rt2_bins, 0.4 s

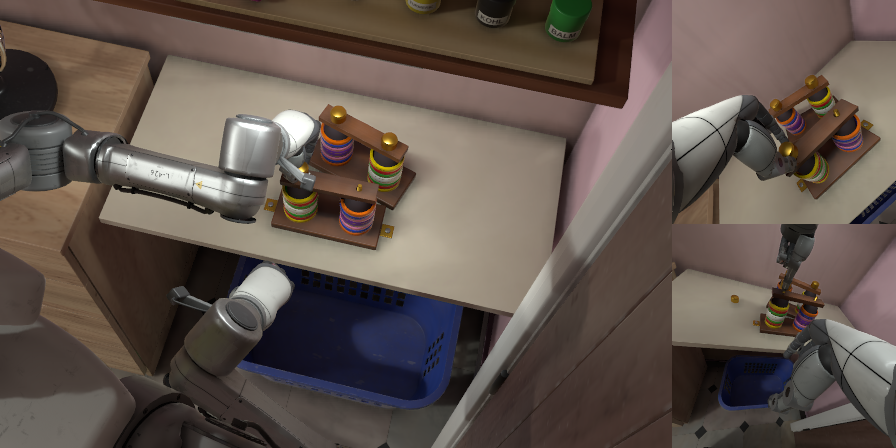R 385 -82 102, 6 25 -97, 98 -21 0, 44, tips 12 9 134, 16 92 135, 7 47 80, -11 43 71. L 606 -55 157, 1 0 -100, -100 0 -1, 12, tips 15 -29 134, 17 -65 135, 7 -49 68, -11 -47 60. Base. Camera 13 -385 1287, 41 18 -89, 44 -90 2

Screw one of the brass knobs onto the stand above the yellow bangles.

0 128 128 128 128 128 128 148 128 128 128 128 128 128 128 128 128 128 128 128 128 127 123 128 128 106 255 128 128 128 128 128 128 128 128 128 128 128 128 128 128 128
